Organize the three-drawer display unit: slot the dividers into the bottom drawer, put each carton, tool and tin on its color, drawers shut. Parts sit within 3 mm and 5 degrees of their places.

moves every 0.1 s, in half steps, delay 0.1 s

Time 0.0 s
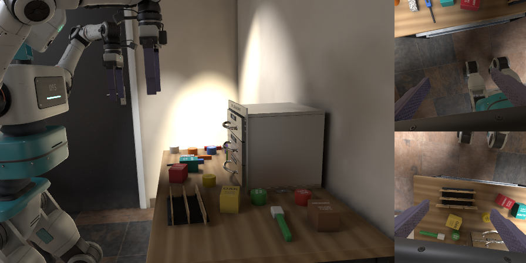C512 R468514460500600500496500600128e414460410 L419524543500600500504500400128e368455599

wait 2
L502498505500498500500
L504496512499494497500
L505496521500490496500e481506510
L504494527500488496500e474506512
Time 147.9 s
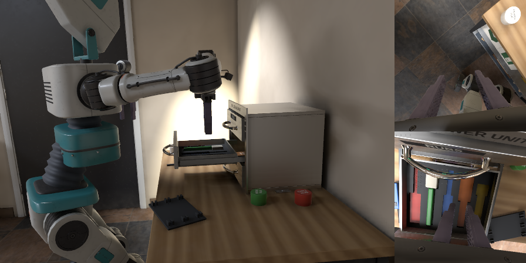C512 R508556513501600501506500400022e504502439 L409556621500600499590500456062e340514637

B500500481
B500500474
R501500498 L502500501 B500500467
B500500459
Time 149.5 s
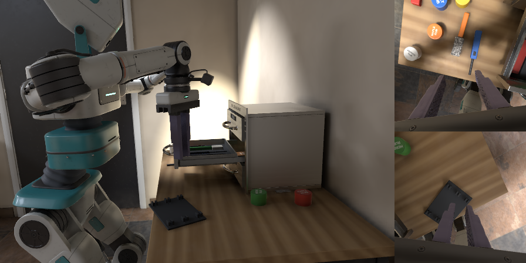C512 R485556434501600500442501418022e439502382 L476556581499600500542500409062e429514639

B500500418
B500500420
B500500422
B500500425
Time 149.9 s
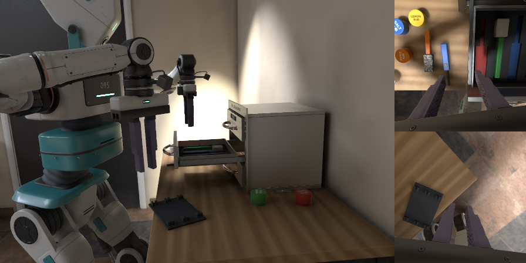C512 R464556412501600500424501435022e406502373 L491556557499600500518500402062e461514624

B500500428
B500500433
B500500438
B500500443
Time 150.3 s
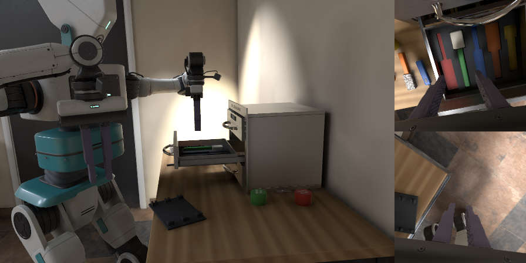C512 R443556398501600500412501453022e376502372 L500556533499600500497500400062e485514605

B500500449
B500500456
R502500501 L501500503 B500500462
B500500469
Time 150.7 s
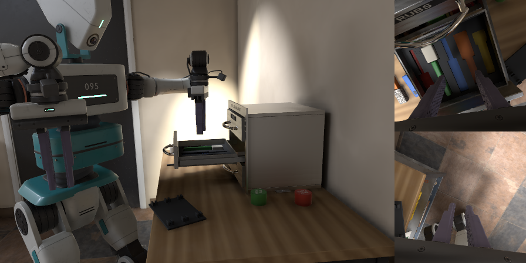C512 R426556391501600500406501467022e355502375 L502556516499600500482500402062e499514588

B500500477
B500500485
R502500501 L499502502 B500500492
hold
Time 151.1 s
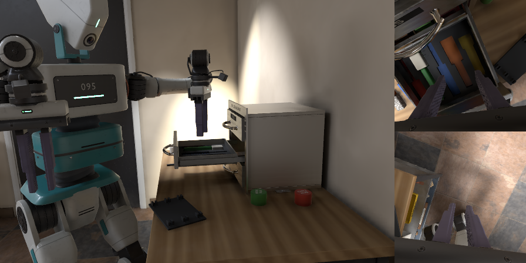C512 R419556389501600500404501473022e345502378 L503556509499600500476500403062e505514580

hold
hold
hold
L497502525500498500473
L497506552499496502500
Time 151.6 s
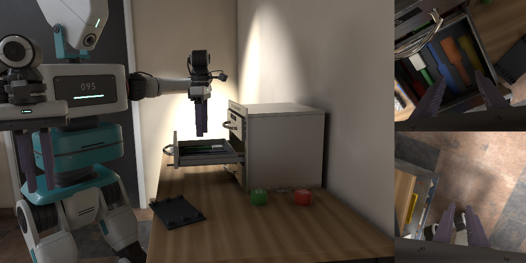C512 R419556389501600500404500473022e345502378 L503556509499600500476500403062e505514580

L494508583499494504500
L491510606499492504500
L491512619499490504500
L491514623498490506500e360456592
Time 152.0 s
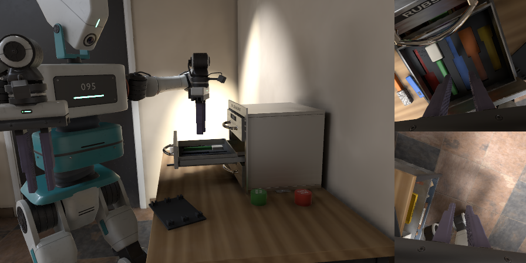C512 R419556389501600500404500473022e345502378 L502558526498600499480499402035e490508598

L491518623498490506500e359470570
L492524621500490504500
L494532617500490504500
L493542613502490505500
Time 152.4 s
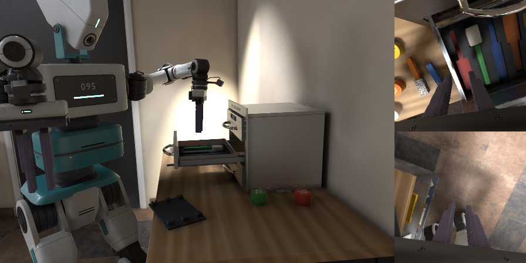C512 R419556389501600500404501473022e345502378 L500562552494600497488496401035e460501615

L492556604502490505500
L494570594504490506500
L496580584505490504500e471506502
L495584573507490505500e486510503
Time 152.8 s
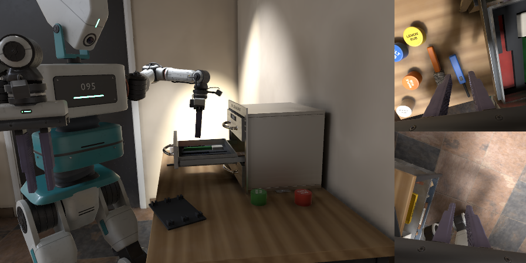C512 R419556389501600500404501473022e345502378 L498574575490599497496496400035e443499618

L497574559505492504500
L498560544504494501500
L499542530504496501500
L499526519
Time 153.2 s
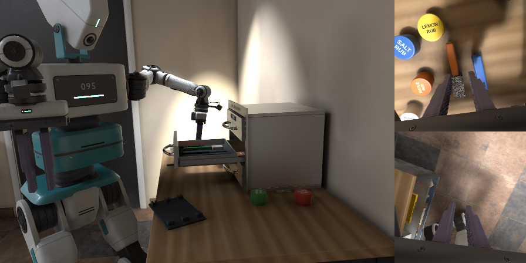C512 R419556389501600500404501473022e345502378 L498591588487599498502499400035e441501618

L499514508502498501500
hold
L500500500
hold
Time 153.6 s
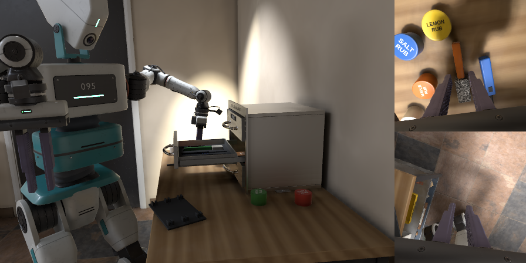C512 R419556389501600500404500473022e345502378 L498595591486599500503500400035e442501618

L500502500
L502516501
L503530499
L503532499e513514501
L501528498500500500473
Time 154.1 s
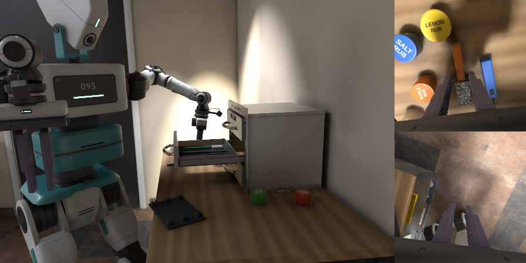C512 R419556389501600500404500473022e345502378 L498598591486599500503500400035e444501618

L500518500
hold
L500502500
hold
